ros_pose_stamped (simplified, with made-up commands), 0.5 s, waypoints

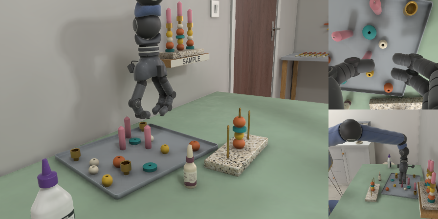R 839 -349 91, -2 1 -100, -30 -95 0, 29, tips 0 -27 158, 15 25 160, -15 25 161. Base. Camera 461 391 343, 40 -87 -27, -91 -41 -4
pose: {position: {x: 0.8386, y: -0.3490, z: 0.0906}, orientation: {x: -0.988, y: 0.153, z: 0.011, w: 0.002}}
gripper: {position: 0.0293}
thumb: {thumb_x: 0.0000, thumb_y: -0.0266, thumb_z: 0.1583}
index: {index_x: 0.0152, index_y: 0.0251, index_z: 0.1603}
middle: {middle_x: -0.0152, middle_y: 0.0253, middle_z: 0.1606}
base: {forward: 0.0000, left: 0.0000, turn_left: 0.000}

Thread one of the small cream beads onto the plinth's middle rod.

pose: {position: {x: 0.8566, y: -0.3508, z: 0.0362}, orientation: {x: -0.994, y: 0.105, z: 0.005, w: 0.002}}
gripper: {position: 0.0292}
thumb: {thumb_x: 0.0000, thumb_y: -0.0262, thumb_z: 0.1584}
index: {index_x: 0.0152, index_y: 0.0252, index_z: 0.1602}
middle: {middle_x: -0.0152, middle_y: 0.0254, middle_z: 0.1605}
